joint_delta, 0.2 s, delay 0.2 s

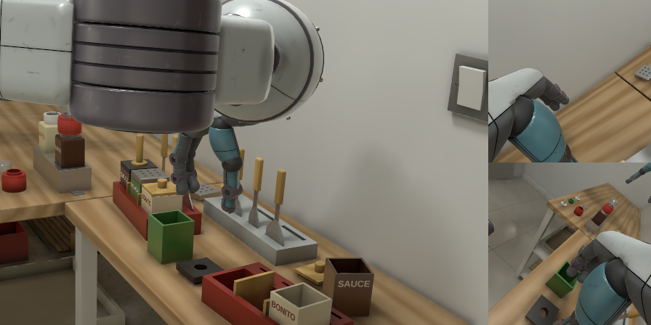R joints 119 49 -100 100 126 -65 -68, 656 -127 148, 0 1 -100, -33 95 1, 76, tips 21 10 153, 30 106 155, 5 106 155. L joints 36 70 13 119 68 -87 23, 602 501 264, 0 0 -100, -100 0 0, 119, tips 21 14 152, 30 -130 154, 6 -130 154. Torso joints 459. Base. Camera 221 -1101 516, 43 85 -29, 90 -43 7

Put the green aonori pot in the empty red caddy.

R490479510482509464451501t500500500i500500500m500500500 L500500499499500501499500 B500500500
